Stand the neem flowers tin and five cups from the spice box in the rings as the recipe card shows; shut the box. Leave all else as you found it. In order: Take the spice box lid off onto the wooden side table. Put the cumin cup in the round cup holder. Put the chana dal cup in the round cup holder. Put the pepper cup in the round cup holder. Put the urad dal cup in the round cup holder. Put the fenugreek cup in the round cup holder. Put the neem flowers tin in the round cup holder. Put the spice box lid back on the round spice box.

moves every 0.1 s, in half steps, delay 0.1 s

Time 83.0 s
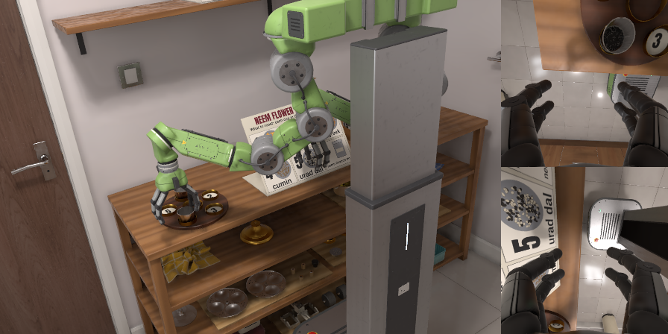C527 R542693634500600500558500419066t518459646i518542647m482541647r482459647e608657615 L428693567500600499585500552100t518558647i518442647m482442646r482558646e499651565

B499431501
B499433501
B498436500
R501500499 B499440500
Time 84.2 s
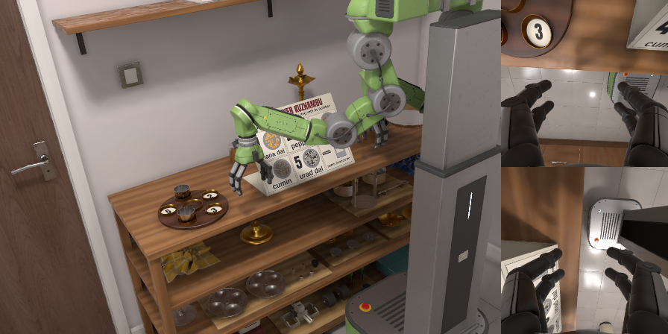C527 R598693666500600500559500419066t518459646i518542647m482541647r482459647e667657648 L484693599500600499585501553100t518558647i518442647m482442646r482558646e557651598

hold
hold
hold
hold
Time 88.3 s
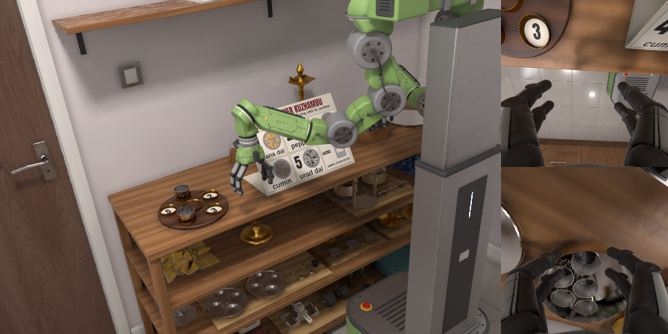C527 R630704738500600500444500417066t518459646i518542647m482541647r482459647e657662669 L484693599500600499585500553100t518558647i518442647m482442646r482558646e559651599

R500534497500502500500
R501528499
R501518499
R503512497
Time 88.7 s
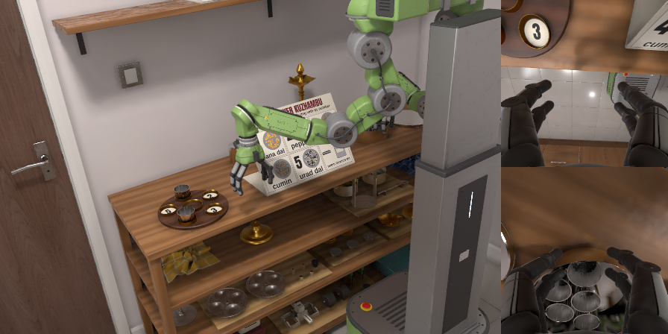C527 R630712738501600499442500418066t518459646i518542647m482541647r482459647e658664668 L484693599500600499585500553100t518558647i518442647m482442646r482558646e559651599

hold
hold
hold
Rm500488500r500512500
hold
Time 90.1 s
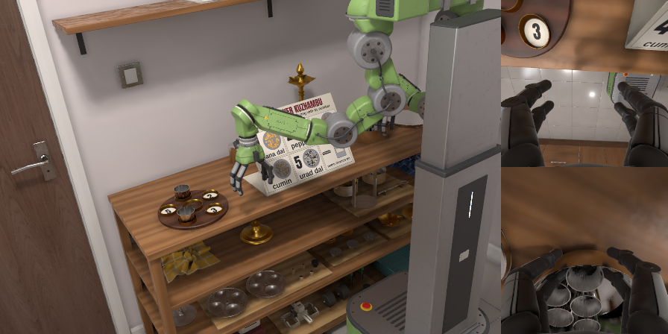C527 R630713737500600500442500418066t518459646i518542647m482534647r482466647e658665667 L484693599500600499585500553100t518558647i518442647m482442646r482558646e559651599

R501456501
R501432499500494500500
R500420492500486500500
R490428470500478500500
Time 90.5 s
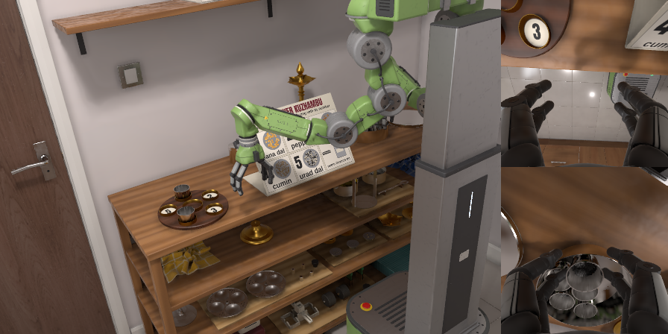C527 R630703737500600500445500416066t518459646i518542647m482534647r482466647e657662668 L484693599500600499585500553100t518558647i518442647m482442646r482558646e559651599

R477446444499472501500
R467470422497468500500
R463490410499468499500
R463500407499470499500
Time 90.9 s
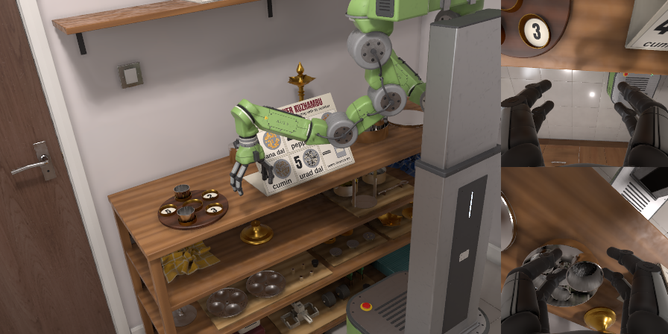C527 R624693725500600500464500407066t518459646i518542647m482534647r482466647e658657663 L484693599500600499585500553100t518558647i518442647m482442646r482558646e559651599

R463502407499470501500
R463502407499468501500
R461500405497468500500
R461500405497468500500
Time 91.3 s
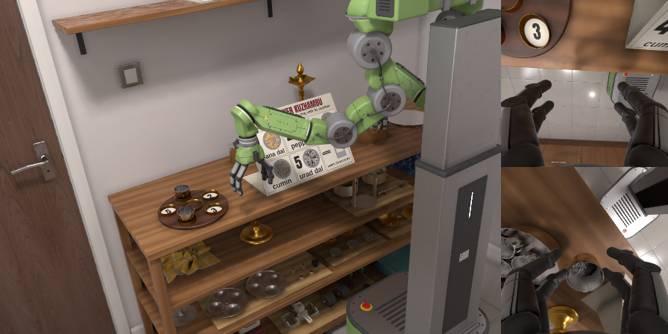C527 R616693705501600501486501401066t518459646i518542647m482534647r482466647e663658652 L484693599500600499585500553100t518558647i518442647m482442646r482558646e559650599

R461500405499470501500
R463502404499470501500
R464502405497468500500
R466500412497468500500
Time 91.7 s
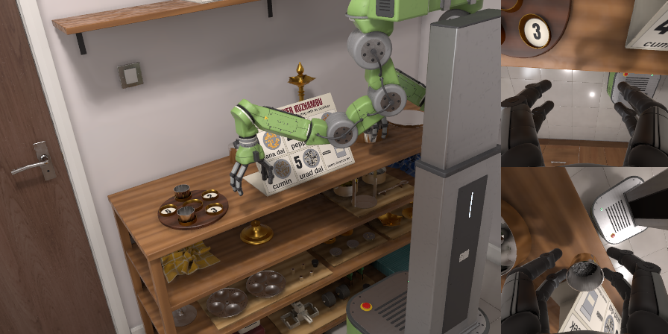C527 R607693685501600501508501400066t518459646i518542647m482534647r482466647e668658648 L484693599500600499585500553100t518558647i518442647m482442646r482558646e559650599

R467500420496470501500
R476500434497474503500
R483500452499482501500
R491500475497490500500
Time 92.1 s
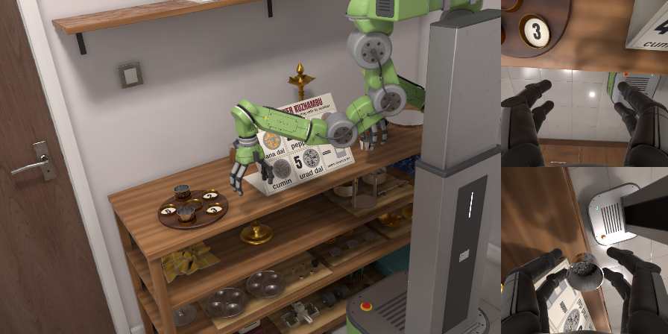C527 R600693669500600501529501404066t518459646i518542647m482534647r482466647e669658649 L484693599500600499585500553100t518558647i518442647m482442646r482558646e559651599

R499500490
hold
hold
hold
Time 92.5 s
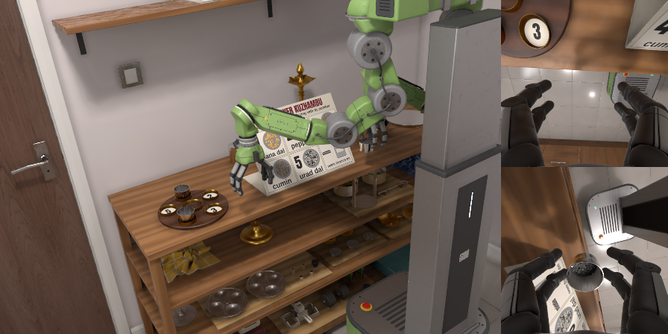C527 R599693667501600500531500405066t518459646i518542647m482534647r482466647e669658649 L484693599500600499585500553100t518558647i518442647m482442646r482558646e559651599

hold
hold
B500504500
B500509500
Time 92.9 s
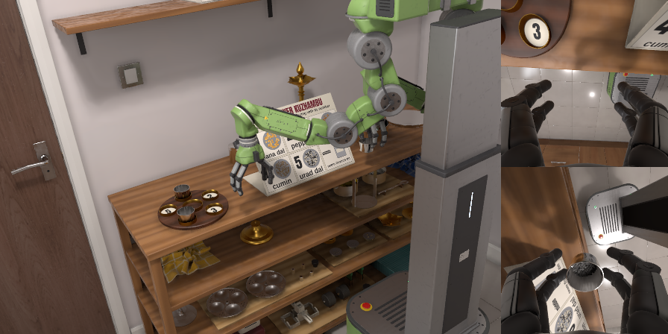C527 R599693667500600500531499405066t518459646i518542647m482534647r482466647e669658649 L484693599500600499585500553100t518558647i518442647m482442646r482558646e559651599

B500516500
B500522501
B500529501
B500534501
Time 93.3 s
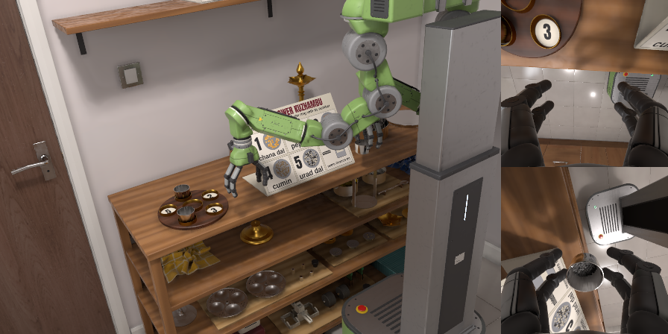C527 R593693663500600499531499405066t518459646i518542647m482534647r482466647e663658646 L478693595500600499585501553100t518558647i518442647m482442646r482558646e553651596

B500539501
B501544501
B501549501
B500553501
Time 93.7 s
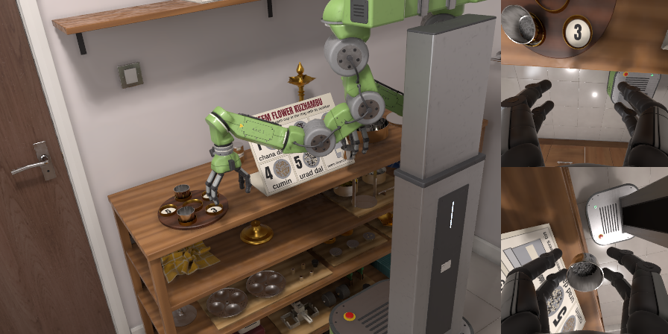C527 R578693654500600500532499405066t518459646i518542647m482534647r482466647e649658637 L463693586500600499585501553100t518558647i518442647m482442646r482558646e539651587

B500556502
B500559502
B500562502
B500563501
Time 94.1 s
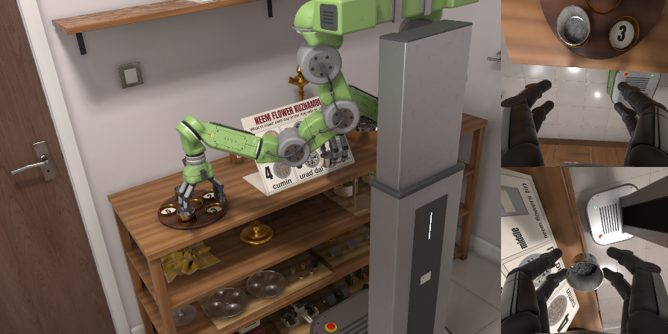C527 R556693641500600500532499405066t518459646i518542647m482534647r482466647e628658625 L441693572500600499584501554100t518558647i518442647m482442646r482558646e519651574

B500564501
B500563502
B501563502
B501562502
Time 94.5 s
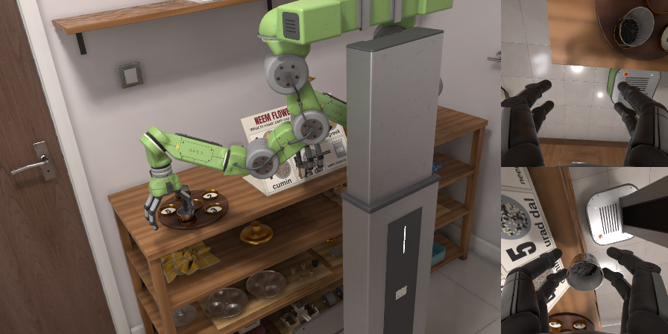C527 R532693626501600500533499405066t518459646i518542647m482534647r482466647e605658611 L418693556500600500584500554100t518558647i518442647m482442646r482558646e495650560

B500559501
B500557501
B500554501
B500550502
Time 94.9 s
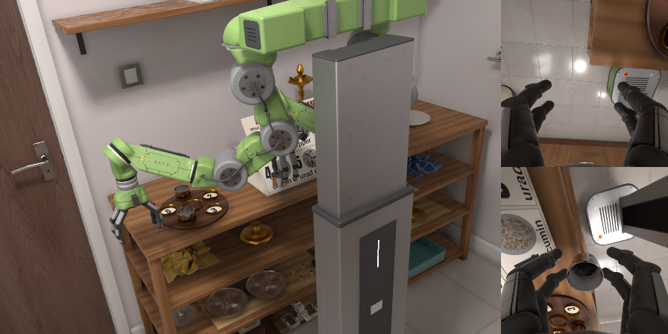C527 R510693613501600500533499406066t518459646i518542647m482534647r482466647e582658597 L396693543500600500584500554100t518558647i518442647m482442646r482558646e473650546

B500545502
B501540501
B501535500
B500530501
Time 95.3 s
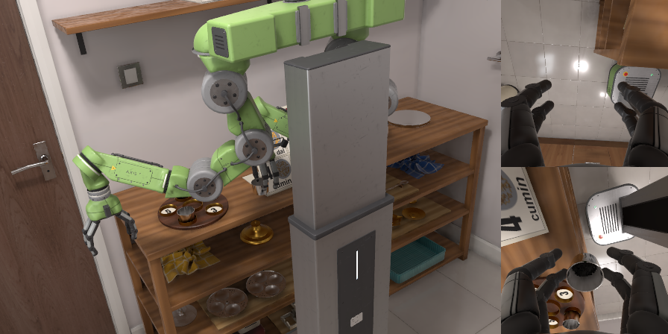C527 R493693602501600500533500406066t518459646i518542647m482534647r482466647e565658587 L380693532500600500584500555100t518558647i518442647m482442646r482558646e456650535

B500524501
B500517500
B500510500
hold
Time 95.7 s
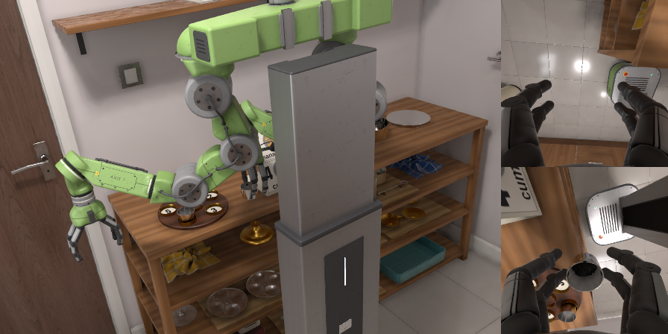C527 R485693597501600500533499406066t518459646i518542647m482534647r482466647e556658581 L372693527500600500584500555100t518558647i518442647m482442646r482558646e447650529

hold
hold
hold
hold
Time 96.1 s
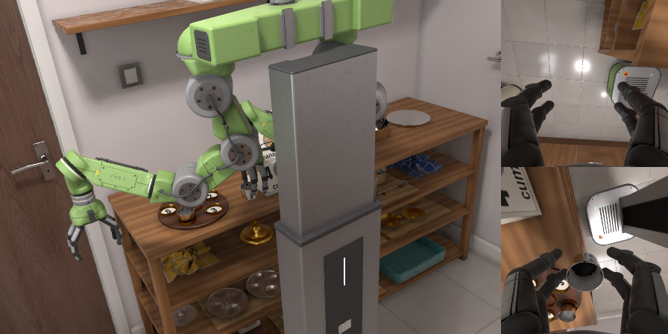C527 R486693598500600499533499406066t518459646i518542647m482534647r482466647e555658581 L372693527500600499584501555100t518558647i518442647m482442646r482558646e447650529

hold
hold
hold
hold
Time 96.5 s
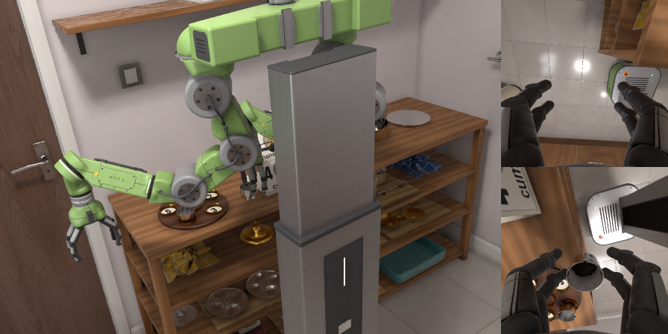C527 R485693597501600500533499406066t518459646i518542647m482534647r482466647e555658581 L372693526500600500584500555100t518558647i518442647m482442646r482558646e446650529

R488498514500502500500
R470500529500506500500e464494509
R450500546500508500500
R437498555501510501500
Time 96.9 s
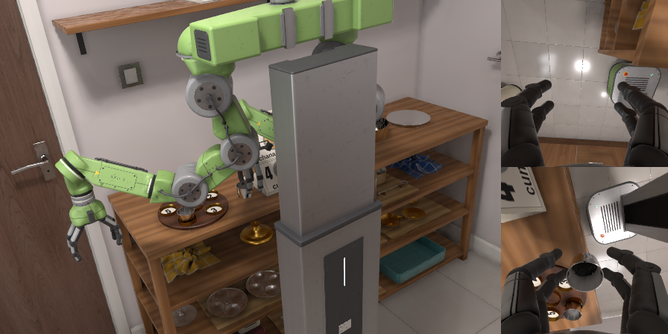C527 R481693602501600499531499405066t518459646i518542647m482534647r482466647e551657582 L372693527500600499584501555100t518558647i518442647m482442646r482558646e446650529

R430498562501512501500
R427498568501512501500
R428500569501512501500
R428504567503512503500
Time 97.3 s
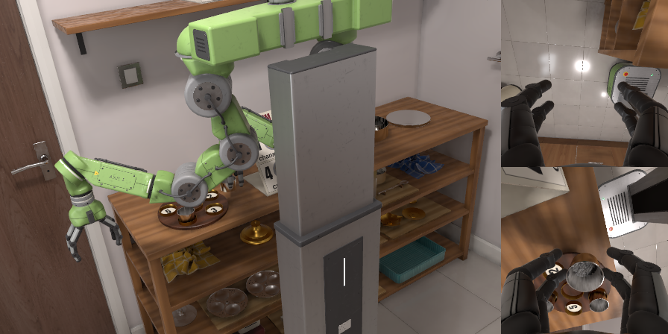C527 R465693615501600499523499403066t518459646i518542647m482534647r482466647e534656588 L372693527500600499584500555100t518558647i518442647m482442646r482558646e446650529

R435506560503512503500
R445508550501512504500
R461508537501510504500
R474506525503508503500
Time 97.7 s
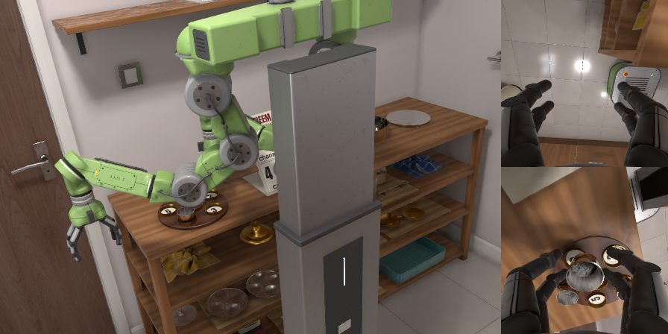C527 R451696628501600499514499401066t518459646i518542647m482534647r482466647e519655596 L372693527500600499584500555100t518558647i518442647m482442646r482558646e447650529

R488502511
Re501470499
hold
hold
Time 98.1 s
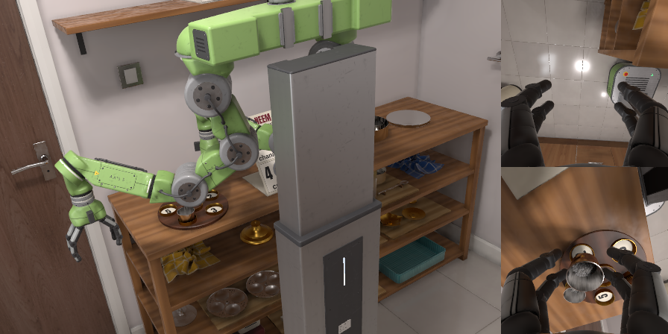C527 R449696630500600500511500401066t518459646i518542647m482534647r482466647e516655599 L372693527500600499584500555100t518558647i518442647m482442646r482558646e447650529

R503500500
hold
R500506503
R498518507
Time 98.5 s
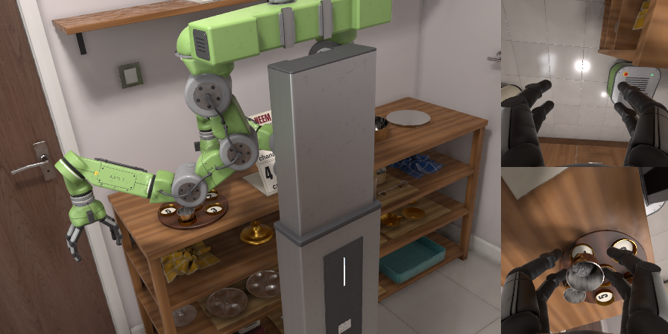C527 R448697630500600500511500401066t518459646i518542647m482534647r482466647e516655598 L372693527500600499584500555100t518558647i518442647m482442646r482558646e446650529

R497534508
R498542507
R499544504500500500500
R501538501
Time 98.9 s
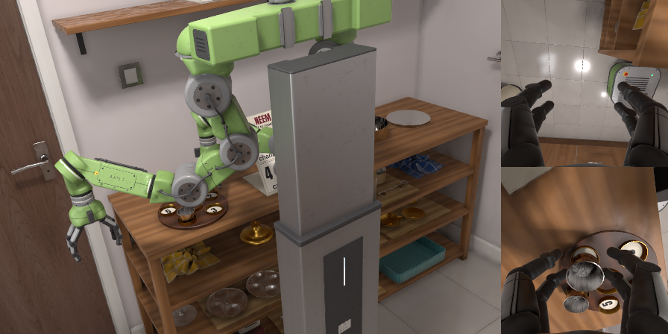C527 R447704632500600500512500401066t518459646i518542647m482534647r482466647e516656599 L372693527500600499584500555100t518558647i518442647m482442646r482558646e447650528

R503528500
R504518499
R503510500
hold
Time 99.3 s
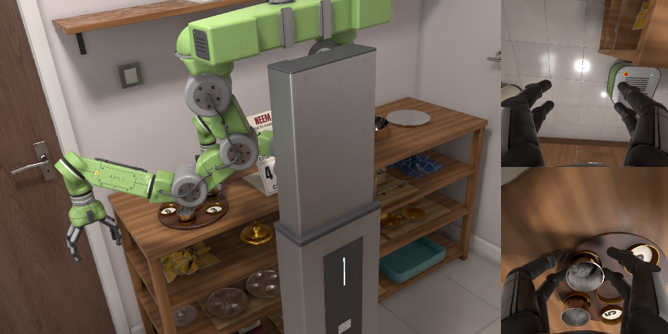C527 R447710632500600500512500401066t518459646i518542647m482534647r482466647e516658599 L372693527500600499584500555100t518558647i518442647m482442646r482558646e447650528

hold
hold
hold
hold
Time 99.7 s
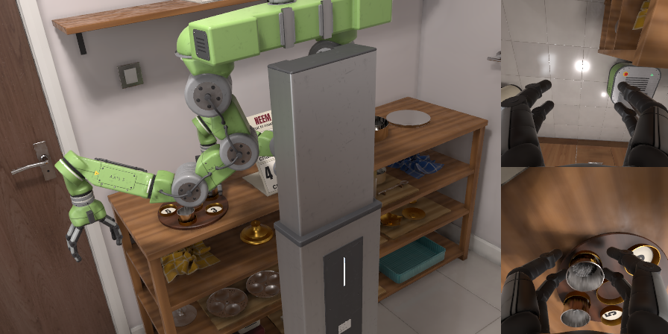C527 R447711632500600500512500401066t518459646i518542647m482534647r482466647e516658599 L372693527500600499584500555100t518558647i518442647m482442646r482558646e446650529

Rm500497500r500503500
Rm500499500r500501500
Rt500499500i500501500m500501500r500499500
Rt500498500i500502500r500499500
Rm500501500r500499500
Rt500499500i500501500r500499500
R501492499t500501500i500498500
R501484499
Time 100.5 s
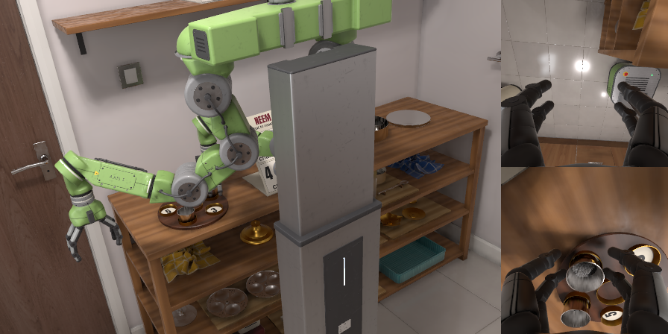C527 R447711632500600500512500401069t518458646i518543647m482536647r482464647e516658599 L372693527500600499584500555100t518558647i518442647m482442646r482558646e446650529

R504470499
R504454499
R509434495m500501500
R520424486499498499500m500505500r500495500
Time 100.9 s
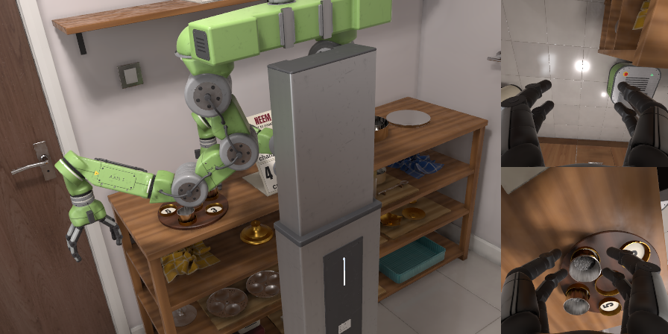C527 R448703632500600500512500401067t518459646i518541647m482536647r482464647e516657599 L372693527500600499584500555100t518558647i518442647m482442646r482558646e447650529

R546446467499496499500
R570476446499494499500m500504499
R583494437499494499500
R586498437499494499500
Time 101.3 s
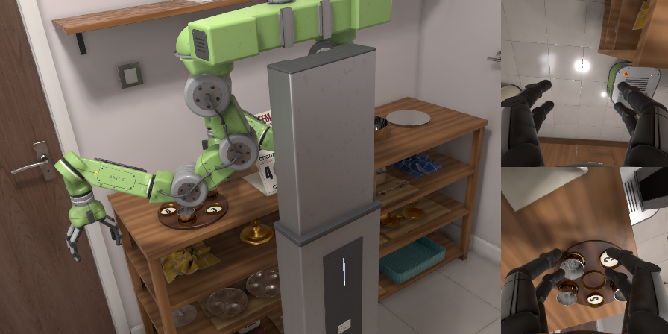C527 R458693623499600500515500401066t518459646i518541647m482541647r482459647e523656595 L372693527500600499584500555100t518558647i518442647m482442646r482558646e446650529

R586500437499494499500
R585502438499494499500
R580504442500494497500
R575504445499494496500
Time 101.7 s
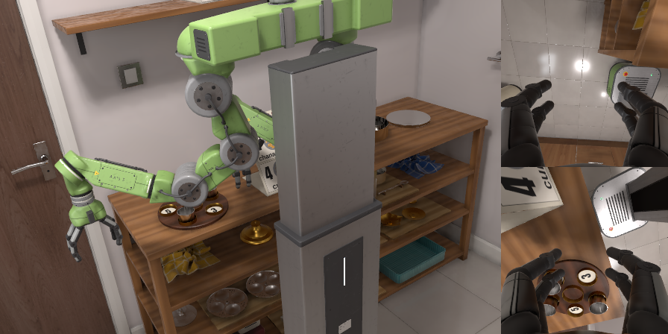C527 R476693610499600500519501402066t518459646i518541647m482541646r482459647e542658586 L372693527500600499584500555100t518558647i518442647m482442646r482558646e446650528

R560502456497496497500
R544502468499496499500
R524502482
R510502493
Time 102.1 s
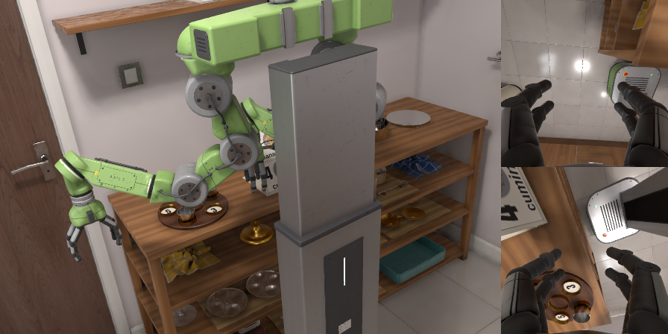C527 R487693602500600500522500402066t518459646i518541647m482541646r482459647e555658581 L372693527500600499584500555100t518558647i518442647m482442646r482558646e446650529

hold
hold
hold
hold
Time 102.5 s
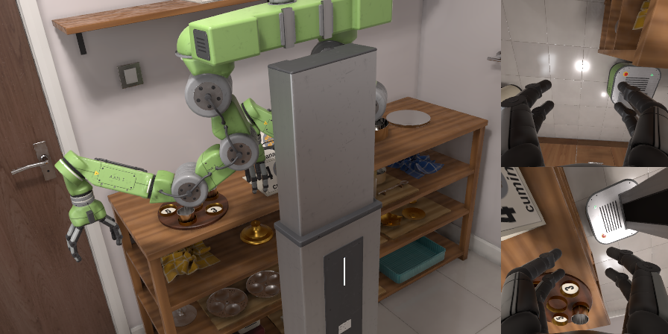C527 R488693602500600500522500402066t518459646i518541647m482541646r482459647e556658580 L372693527500600499584500555100t518558647i518442647m482442646r482558646e446650529

hold
hold
R503500500
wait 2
R503498500
B500496500
B500489500
B500480500
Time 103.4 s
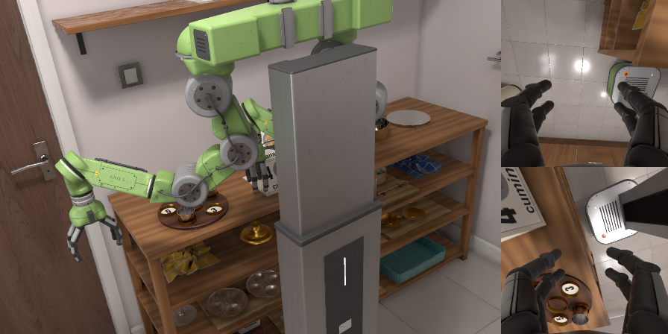C527 R488693602501600500522500402066t518459646i518541647m482541646r482459647e557658581 L372693527500600500584500555100t518558647i518442647m482442646r482558646e447650529

B500473500
B500465500
B499458500
B499452500
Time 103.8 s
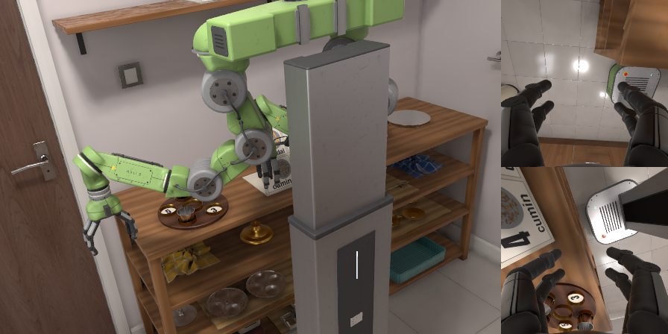C527 R500693609500600500522500402066t518459646i518541647m482541646r482459647e566658586 L384693534500600500584500555100t518558647i518442647m482442646r482558646e457650535

B500446500
B500441500
B499437500
B499434500
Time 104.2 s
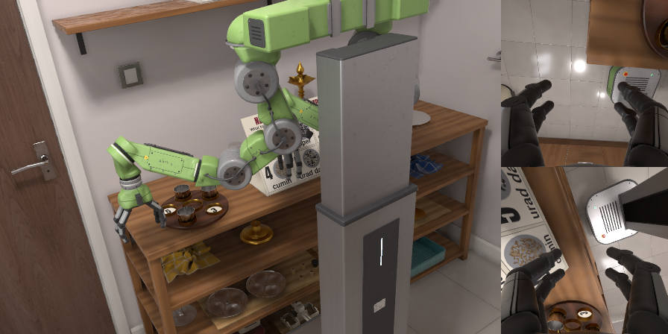C527 R520693622500600500522500402066t518459646i518541647m482541646r482459647e586658599 L404693547500600500584500555100t518558647i518442647m482442646r482558646e476650547

B499432500
B499431500
B500430500
B500429500
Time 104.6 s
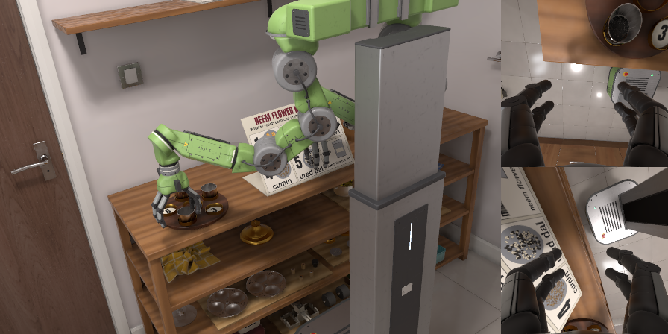C527 R545693637500600500522500402066t518459646i518541647m482541646r482459647e611658614 L429693562500600499584500555100t518558647i518442647m482442646r482558646e501650562

B499431500
B499434500
B500438500
B500442500
